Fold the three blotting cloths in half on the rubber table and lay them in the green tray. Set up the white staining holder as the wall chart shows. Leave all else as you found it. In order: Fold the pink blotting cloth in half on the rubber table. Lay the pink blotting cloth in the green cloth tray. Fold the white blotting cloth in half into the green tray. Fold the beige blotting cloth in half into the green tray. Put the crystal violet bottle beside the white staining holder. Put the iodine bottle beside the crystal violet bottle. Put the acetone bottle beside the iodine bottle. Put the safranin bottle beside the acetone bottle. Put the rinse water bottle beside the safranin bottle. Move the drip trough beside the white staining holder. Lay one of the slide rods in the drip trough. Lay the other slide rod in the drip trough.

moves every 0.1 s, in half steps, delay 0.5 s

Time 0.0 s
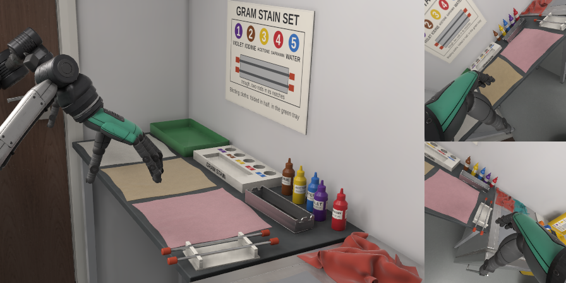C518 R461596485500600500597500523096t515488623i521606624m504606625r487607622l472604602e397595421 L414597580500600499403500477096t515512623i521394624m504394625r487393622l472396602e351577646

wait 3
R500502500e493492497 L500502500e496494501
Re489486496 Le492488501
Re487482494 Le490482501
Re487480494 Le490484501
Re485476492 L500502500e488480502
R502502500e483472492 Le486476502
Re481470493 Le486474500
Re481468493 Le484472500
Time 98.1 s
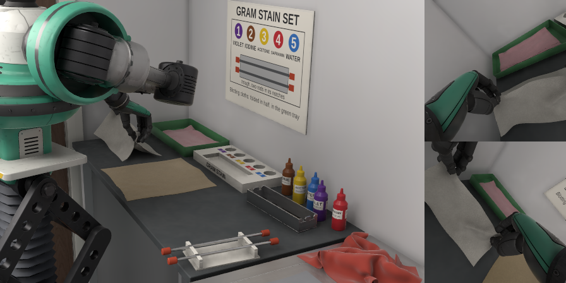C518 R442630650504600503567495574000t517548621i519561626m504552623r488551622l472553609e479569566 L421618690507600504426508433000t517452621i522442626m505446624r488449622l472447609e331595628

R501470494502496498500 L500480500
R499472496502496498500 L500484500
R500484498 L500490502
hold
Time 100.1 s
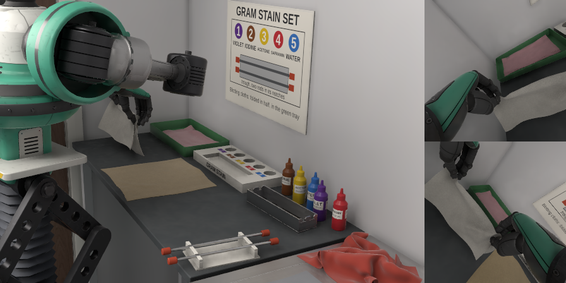C518 R442617648507600506561491578000t517548621i519561626m504552623r488551622l472553609e484564565 L421610691509600504425510434000t517452621i522442626m505446624r488449622l472447609e331593631

R476508487 L476508487
R480508491 L478510489
R498514500 L498516498
R518520510 L517520508
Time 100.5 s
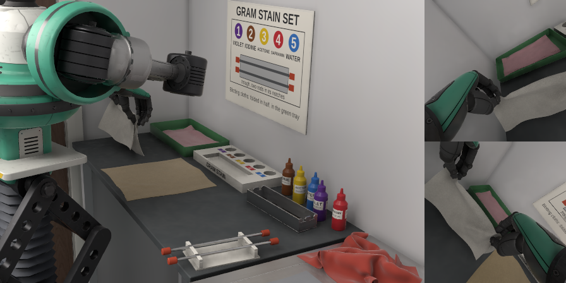C518 R442617648507600506561491578000t517548621i519561626m504552623r488551622l472553609e484564565 L421610691509600504425510434000t517452621i522442626m505446624r488449622l472447609e331593631

R528524514 L530524514
R530524514 L533524515
R533524515502500498500 L533528515
R535526517 L535530515502500498500
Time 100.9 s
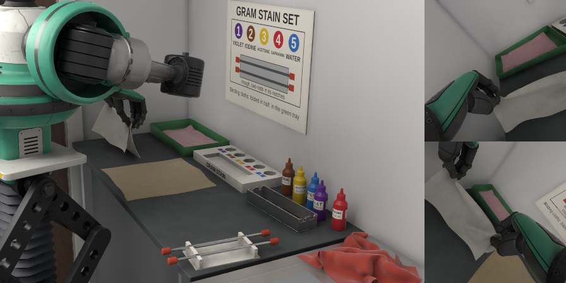C518 R438619646507600506561491578000t517548621i519561626m504552623r488550622l472553609e483565565 L417612688509599505425510434000t517453621i522442626m505446624r488449622l472447609e327593628

R537528519502500498500 L537532517
R539530519 L537532517502500498500
R537528517502500498500e501514492 L537534517504500497500i498520491
R535528517504500497500 L535536517503500495500
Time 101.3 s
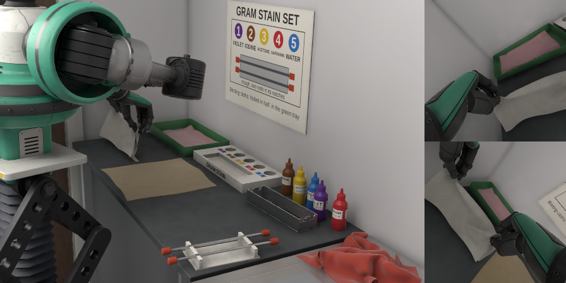C518 R444624649507600506561491578000t517548621i519561626m504552623r488550622l472553609e484566564 L423617691509600504425509434000t517452621i522442626m505446624r488449622l472447609e331595629

R533528517 L535536515
R533528515502500498500 L533534515502500498500
R528522514502500498500 L528532514502500498500
R524520513 L524530511502500498500
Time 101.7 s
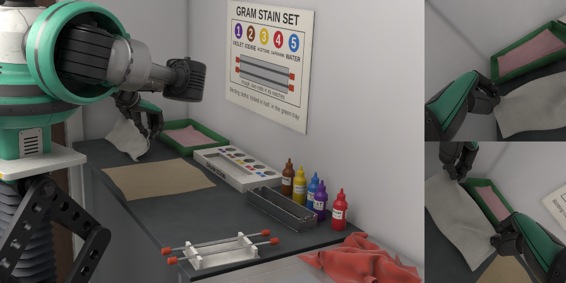C518 R452630653509599507561489578000t517548621i519561626m504552623r488550622l472553609e484567563 L430624695510599505425511434000t517452621i521442626m505446624r488449622l472447609e338597630

R522518511502500500500 L522526511502500498500
R520516509 L522526509
R515510506 L513516506
hold
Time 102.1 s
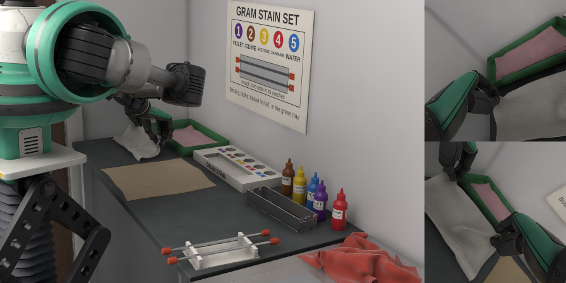C518 R459636656511599508561487578000t517548621i519561626m504552623r488550622l472553609e484570562 L437632699512599506426513434000t515452621i519441626m505446624r488449622l472447609e345599630

hold
R498498498502500498500
hold
R500500500
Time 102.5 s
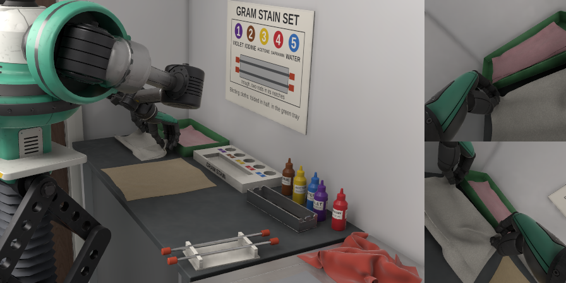C518 R463640658511599509561487578000t517548621i519561626m504552623r488550622l472553609e483571562 L442637701513599506426514435000t515452621i519441626m505446624r488449622l472447609e351600631

R500498500 L500498500
R500486500 L502484500502500498500
R500472500 L502468502
R500466498 L503460504
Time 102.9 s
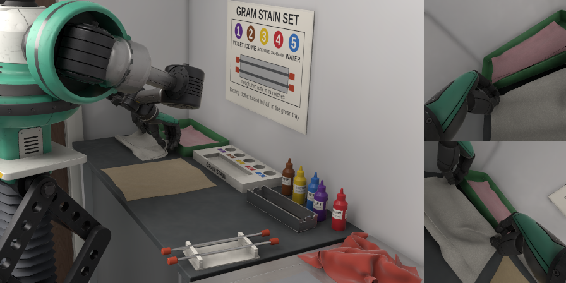C518 R463640658512599509561485578000t517548621i519561626m504552623r488550622l472553609e483571562 L442637701513599506426514435000t515452621i519441626m505446624r488449622l472447609e351600630

R498466498502500498500 L503460504
R500466500 L503460504502500498500
R500468500 L505462503
R511474504 L513468506
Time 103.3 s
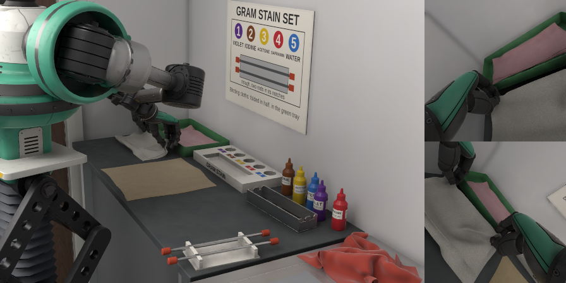C518 R463637659512599509561485578000t517548621i519561626m504552623r488550622l472553609e484570562 L442635701514599507426515435000t515452621i518441626m505446624r488449622l472447609e351600631

R520480509502500498500 L524474511500500498500
R524484511 L528478514502500498500
R524484511502500498500 L528480514502500498500
R524482513502500498500 L528480514502500498500
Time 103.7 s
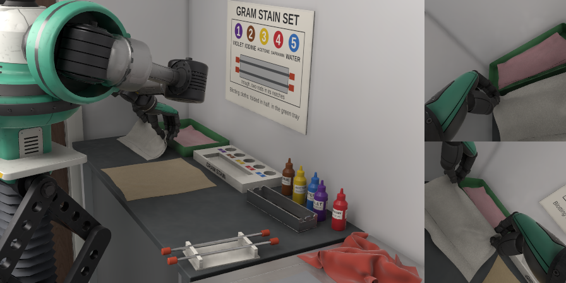C518 R463630659513599510561484578000t518548621i519561626m504552623r488550622l472553609e486567562 L443627702515599508426516435000t515452621i518441626m505446624r488449622l472447609e351598633

R524484513 L528482514501500496500
R526492512502500498500 L530490514
R528502514 L532502513502500498500
R528508514502500498500 L533508515
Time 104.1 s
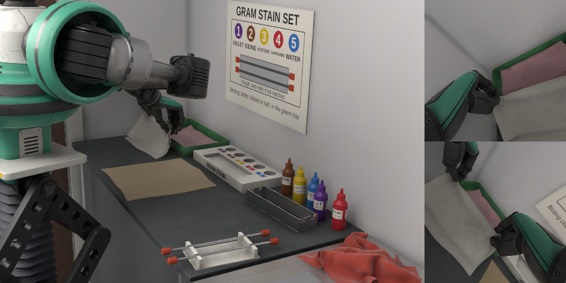C518 R468627661514598511560483578000t518548621i519561626m504552623r488550622l472553609e487564562 L448622705516598508426518435000t515452621i518441626m505446624r488449622l472447609e356597635

R528508514 L533510515502500498500
R528508514 L531508516
R528508512502500500500 L530510514502500498500
R524510513504500497500 L528510514504500497500
